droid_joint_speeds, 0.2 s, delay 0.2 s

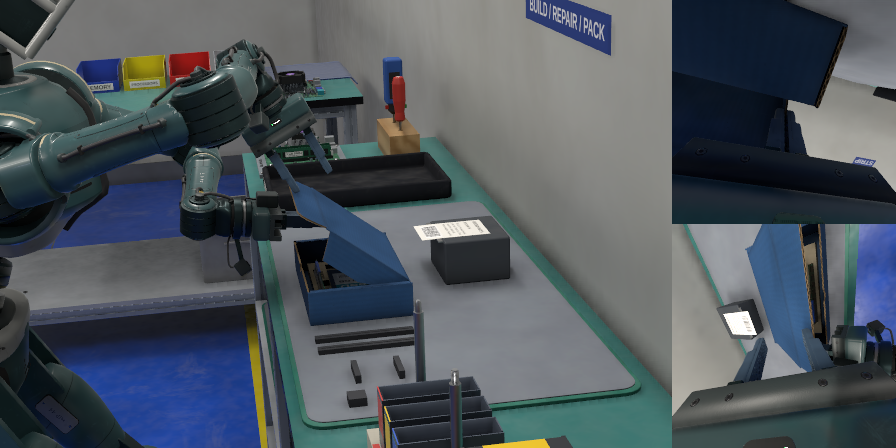R joints 107 17 -92 101 80 -87 -6, 484 -4 206, 45 -1 -89, -89 0 -45, 50. L joints 66 31 -101 120 -22 -94 101, 506 82 101, 99 3 -13, -3 100 -3, 2. Torso joints 361. Base. Camera 347 -1727 684, 10 95 -31, 99 -12 -6

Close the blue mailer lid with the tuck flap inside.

[-0.13, -0.01, -0.17, -0.03, -0.17, 0.17, 0.03, 0.54, -0.01, 0.00, 0.00, 0.00, -0.01, 0.00, 0.00, 1.00, 0.003, -0.002, -0.001, 0.00]
